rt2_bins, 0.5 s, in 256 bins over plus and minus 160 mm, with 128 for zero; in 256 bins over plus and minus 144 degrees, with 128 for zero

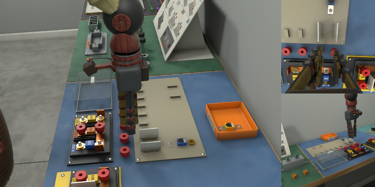R 564 54 89, -1 -1 -100, 30 -95 0, 26. Camera 696 -511 583, -15 81 -57, 99 15 -4

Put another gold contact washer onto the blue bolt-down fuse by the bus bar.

0 221 147 122 128 128 122 205
